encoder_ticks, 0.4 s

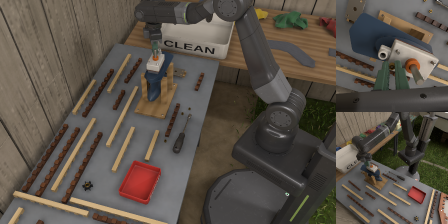R joints -9 43 61 0 76 138, 660 33 265, 0 0 -100, -78 62 0, 9. Torso joints 439. Base. Camera -104 866 1115, 43 -52 -74, -77 -64 0
1942,2541,2740,2048,2910,3617,9,439,0,0,2048

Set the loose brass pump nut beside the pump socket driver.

1942,2543,2737,2048,2914,3481,0,439,0,0,2048
